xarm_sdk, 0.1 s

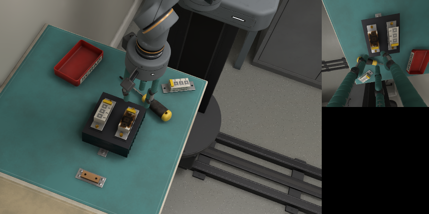R 468 -71 965, -2 -3 -100, 55 -83 2, 48. Base. Camera 1113 77 1915, -55 -7 -83, -33 93 14
arm.set_servo_cartesian([468.5, -70.8, 964.8, 179.1, 2.2, 33.6])
arm.set_gripper_position(316)
base.move(0.0, 0.0, 0.0)

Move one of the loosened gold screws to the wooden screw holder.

arm.set_servo_cartesian([476.0, -74.9, 955.8, 180.4, 0.3, 30.6])
base.move(0.0, -0.1, 0.0)
